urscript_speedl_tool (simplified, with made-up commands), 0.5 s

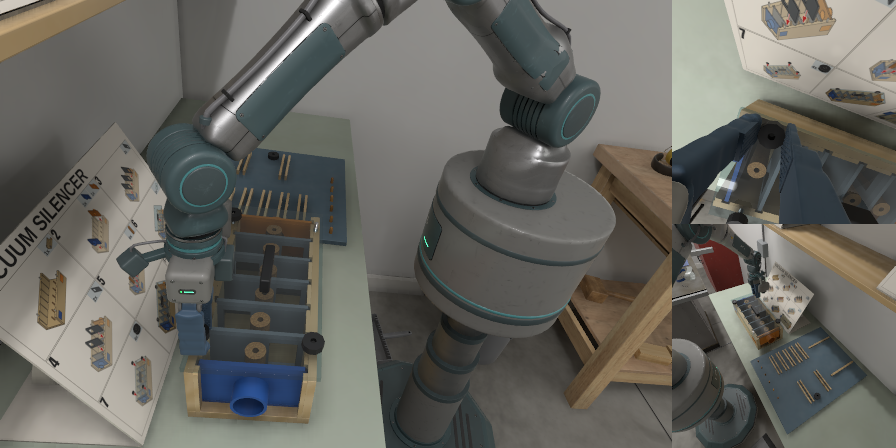R -121 495 413, -1 100 0, -10 0 100, 29. Base. Camera 621, 8 58 81, 99 -14 0

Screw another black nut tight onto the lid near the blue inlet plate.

speedl(in_tool([-0.024, -0.014, 0.000, 0.00, 0.00, 2.03]), a=5)
rq_move(199)
set_base([0.000, 0.000, 0.000])
